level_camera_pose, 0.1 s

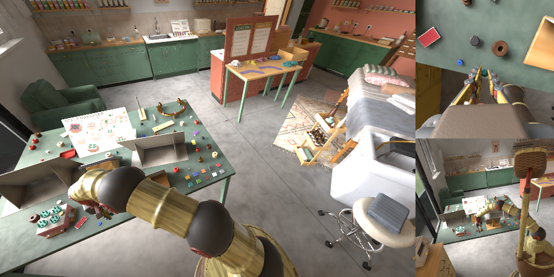R -524 883 287, -1 100 1, 74 0 67, 16. Base. Camera 949, 1 72 70, 100 -1 0
R369721322499600501574500567016 B500500500

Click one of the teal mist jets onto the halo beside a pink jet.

R370708322499600501575500566000
